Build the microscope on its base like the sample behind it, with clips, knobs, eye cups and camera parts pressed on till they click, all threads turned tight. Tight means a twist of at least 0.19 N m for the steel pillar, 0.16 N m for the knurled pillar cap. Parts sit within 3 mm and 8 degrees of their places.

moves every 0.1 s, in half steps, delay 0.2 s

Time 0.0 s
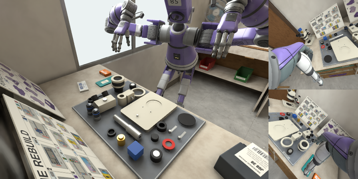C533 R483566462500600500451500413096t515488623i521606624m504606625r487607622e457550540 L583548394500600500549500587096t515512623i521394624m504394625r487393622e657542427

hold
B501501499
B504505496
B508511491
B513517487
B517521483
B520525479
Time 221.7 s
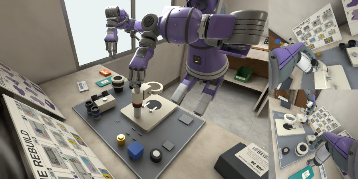C533 R470572452500600501490501401054t515513625i523582625m506581625r490540566e493552539 L501574374501600500561499579024t517472624i523434625m506433625r490460562e584523360

L501500498500604500500t499480494m500510496r500499497
L499500497500602500500
L499498497502598501500t498481495i499508498m500509497r500499498
L499498497502598501500t498482495i499507498r500499498
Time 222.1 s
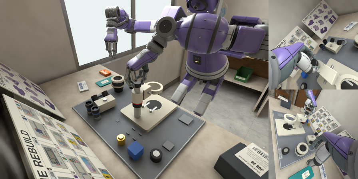C533 R470572452500600501490501401054t515513625i523582625m506581625r490540566e493552539 L501574374502600499599498512024t516473624i523434625m506433625r490459558e595531352

L499498497501600503500t498483495i499506498m500508497
L496498499502602501500t497485495i499505498r500499499
L496500499502606501500t497486496i500504499m500507498r500499499
L496498499502608501500t497487497m500506498
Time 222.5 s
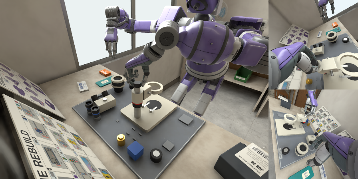C533 R470571452499600501490501401054t515513625i523582625m506581625r490540566e493552539 L501574374501600499582498442025t516473624i523434625m506433625r490458556e590540353

L498498499502604501500t498494499i500502500m500503499
L497500501502592501500t500501500i499500500m500501500r500501501
L497498501502542501500t500501500i499499500m500499500
L497498501500478500500t499502500i499499500
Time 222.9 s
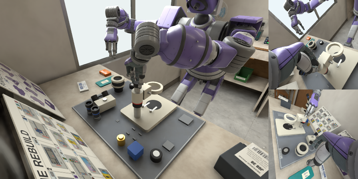C533 R470572452499600501490501401054t515513625i523582625m506581625r490540566e493552539 L501574374500600499522499402026t517474625i524433625m507432625r490457556e572540365

L500500500498426499500t499501500i500498500m500497500e575512441
L502500501500402500500t499502500i500497500m500496500
L502500501502394501500t500503500i500497500
L499500502502398501500r500500501e572484464
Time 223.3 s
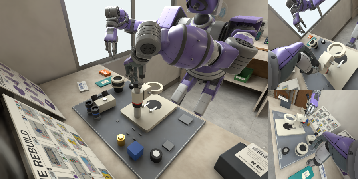C533 R470572451500600501490501401054t515513625i523582625m506581625r490540566e493552539 L501574374501600498560498420032t516477625i523430625m507429625r490458557e583542356

L499500502501398503500t499502500r500501505
L502500501501402503500r500502506
L502500501502402501500r500501506
Re500498500 L499500502502398501500i500499500r500500504e486480507
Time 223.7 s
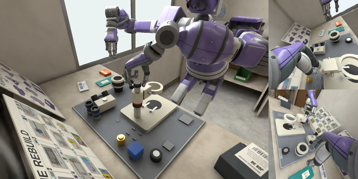C533 R470572452500600501490501401054t515513625i523582625m506581625r490540566e493552539 L501574374501600499599499484036t515479625i523428625m507428625r490459561e595537351

L497500501500392500500r500500503
L497500501500390500500
L498498499500388500500t500495500i500503500m500504500
L500498500500390500500t500493500i500505500m500505500e422476551
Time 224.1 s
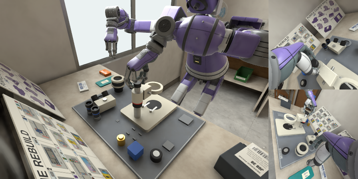C533 R470572452500600501490501401054t515513625i523582625m506581625r490540566e493552539 L501574374501600501581499558037t515479625i523427625m507428625r490460566e589532355

L500500500498390499500m500505500
L500500500499402497500t500498499i501500500m500501500e432462563
L501502503501420498500t501490497i500502499m499503498r500500499e445450562
L500498500498454499500t502483495i499506498m499508497r500500497
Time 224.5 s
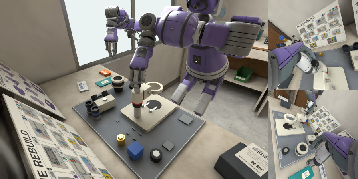C533 R470572452499600501490501401054t515513625i523582625m506581625r490540566e493551539 L501574374500600501517499599028t514475625i524432625m507432626r490460566e573526366

Lt502479494i499509498m499511496
L501500498500498500500t502484496i499507499m500509497r500500497
Lt502487497i499504499m500507498r500500497
Lt502484496i499505499
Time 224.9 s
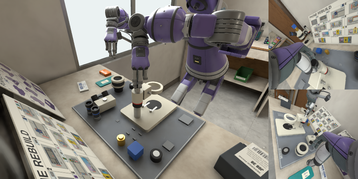C533 R470572452500600501490501401054t515513625i523582625m506581625r490540566e493551539 L501574374500600500496500600025t514473624i524433625m506433625r490460563e570523371

L500498500501508498500t502486497i499504499r500500497
L500500500501536498500e527488481
L501500498502568501500r500499497
L501500498502590501500
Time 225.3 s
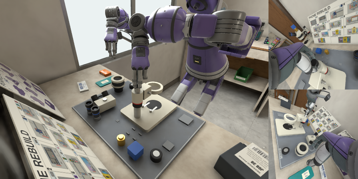C533 R470572452500600501490501401054t515513625i523582625m506581625r490540566e493551539 L501574374500600500508500600025t515473624i523433625m506433625r490460559e572522369

L500500500500606500500t501483495i500506498m500508497r500499498
L500500500500610500500t500482495i500507498r500499499e577520447
L500500500502612501500t500481494r500499499
L500500500502606501500i499507498m500509496r500499499e560532463
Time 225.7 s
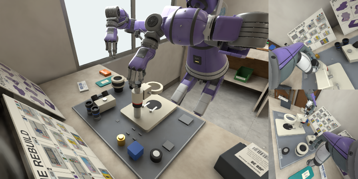C533 R470572452500600501490501401054t515513625i523582625m506581625r490540566e493552539 L501574374501600500573499568025t516473624i524433625m506433625r490458557e587524357

L498500499501602503500
L498500499502602501500t500481494i499508498
L498498499502598501500
L497498501502596501500
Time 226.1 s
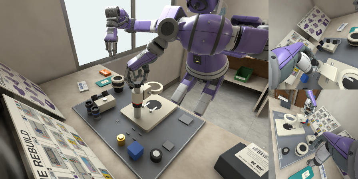C533 R470572452500600501490501401054t515513625i523582625m506581625r490540566e493551540 L501574374501600500600499497024t515473624i524433625m506433625r490457556e596532351

L497498501502598501500e451548515
L498498499502602501500
L497500501502608501500
L497498501500606500500t500489497i499504499m500505498
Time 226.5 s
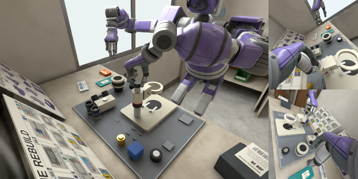C533 R470572451499600501490501401054t515513625i523582625m506581625r490540566e493551540 L501574374501600499572499431024t515473624i524433625m506433625r490457556e587541354

L497498501500594500500t500499500i500501500m500501500
L499498504500556500500t499501500i500499500m500499500
L499498504501488498500t499502500m500499500
L500500500501434498500t498501500i500498500m500498500e568510447
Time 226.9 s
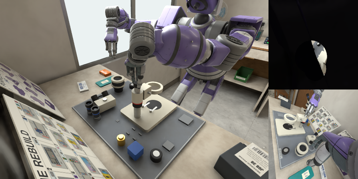C533 R470572452500600501490501401054t515513625i523582625m506581625r490540566e493551539 L501574374499600499517499402027t517475625i524432625m506432625r490457556e570540366

L502500501500406500500t499501500i500497500m500497500
L502500501500394500500t500502500i500497500m500497500
L501500503502394501500t500503500r500500501e578482460
L501500503502400501500r500501504
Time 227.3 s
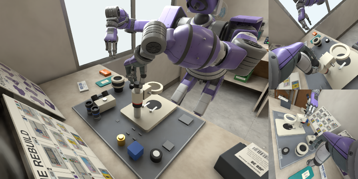C533 R470572451500600501490501401054t515513625i523582625m506581625r490540566e493551540 L501574374501600499572498431032t515476625i524429625m506429625r490457556e587541354

L501500503501402503500m500499500r500501505
L499500502501402503500i499500500r500501505
L500498500502400501500r500501505e497458507
L500500500500400500500i500499500r500501505
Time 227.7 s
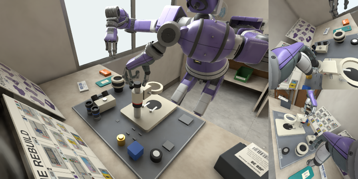C533 R470572452500600501490501401054t515513625i523582625m506581625r490540566e493551540 L501574374501600500600499498036t515479625i524428625m506428625r490458561e596534351

L497500501500396500500e454458529
L497498501500390500500t500498500m500501500
L498498499500388500500t500494500i500504500m500505500
L500500500500390500500e422482555
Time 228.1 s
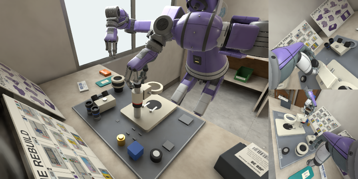C533 R470572452499600501490501401054t515513625i523582625m506581625r490540566e493552539 L501574374500600501573499568036t515478625i524427625m506428625r490459566e587526357

L500500500500398500500i500504500m500505500
L500500500499412497500t500501499i500504500e439488556
L499502502499466497500t501492498i499501500m500502499e473482530
L499500502500532500500t502484496i499504499m500505498r500500497
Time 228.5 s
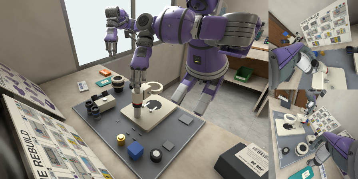C533 R470572452500600501490501401054t515513625i523582625m506581625r490540566e493552539 L501574374499600501507499600028t514476625i524432625m506433625r490459566e572523368

L502500501503578499500t503477494i499508498m499509496
L501500498501600498500t502480494m499510496r500500497
L499500497500610500500t501480494i499509497m500511496r500500497
L501500498500610500500t500480494
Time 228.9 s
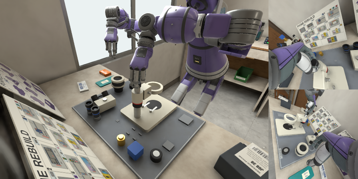C533 R470572452500600501490501401054t515513625i523582625m506581625r490540566e493551539 L501574374501600501551499586024t516472624i524433625m506433625r490459563e581522361

L500500500502608501500r500500497e563532460
L498500499502606501500m500510497r500499497
L498500499502602501500
L498498499502596501500
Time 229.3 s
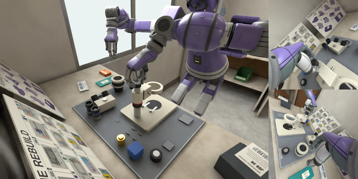C533 R470571451500600501490501401054t515513625i523582625m506581625r490540566e493551540 L501574374501600500597499523024t516473624i524434624m506433625r490459559e595529352

L498498499502596501500i499508498r500499498
L498500499502598501500
L498500499502602501500
L497500501502606501500t499480494r500499499
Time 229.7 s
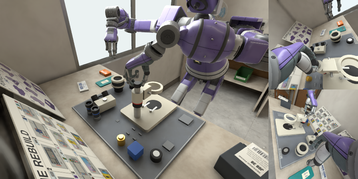C533 R470572452499600501490501401054t515513625i523582625m506581625r490540566e493551540 L501574374501600499588499452024t516473624i524434625m506433625r490458557e592538352

L497500501502608501500t499485496i499506499m500507498
L497498501501598498500t499495499i500502500m500502499
L499498502501576498500t500501500i500499500m500499500r500501501
L499500504501516498500t499501500
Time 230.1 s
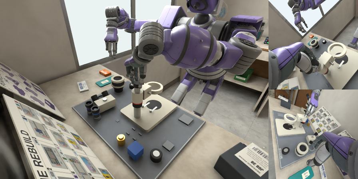C533 R470572451499600501490501401054t515513625i523582625m506581625r490540566e493551540 L501574374500600499530499405025t517473624i525433625m507433625r490457556e574540363

L499500502498452499500t499502500i500498500m500498500e551504458
L503500499498412499500t499501500i500497500m500497500
L502500501502396501500t499502500i500496500m500496500
L501500503502392501500t500503500r500500501e587488453
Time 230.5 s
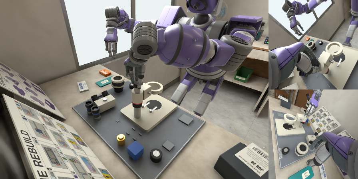C533 R470572451500600501490501401054t515513625i523582625m506581625r490540566e493551539 L501574374500600498549498413030t516476625i525430625m507431625r490458557e580540358

L501500503502398501500t499503500i500499500r500501505
L500498500502402501500i499500500m500499500r500501505
L500500500502402501500r500501506
L499500502502402501500r500501505
